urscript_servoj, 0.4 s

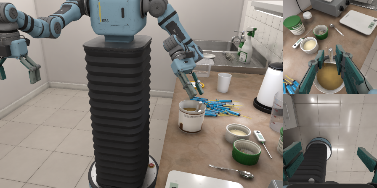R joints 70 0 45 0 -115 0, 552 -212 242, 0 0 -100, 0 -100 0, 120. L joints -7 39 135 0 -95 -129, 373 415 182, 57 48 -67, 59 -80 -8, 27. Torso joints 463. Camera 1223 373 536, -89 -18 -41, -20 98 0
servoj([1.2166, -0.0001, 0.7927, -0.0006, -2.0107, -0.0003]) # right
rq_move(0) # right
servoj([-0.1163, 0.6872, 2.3504, 0.0037, -1.6545, -2.2511]) # left
rq_move(197) # left
set_torso([0.463])

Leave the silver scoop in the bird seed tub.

servoj([1.2139, 0.0002, 0.7997, -0.0002, -2.0140, -0.0005]) # right
servoj([0.0632, 0.8419, 2.4386, 0.2099, -1.8715, -2.1988]) # left
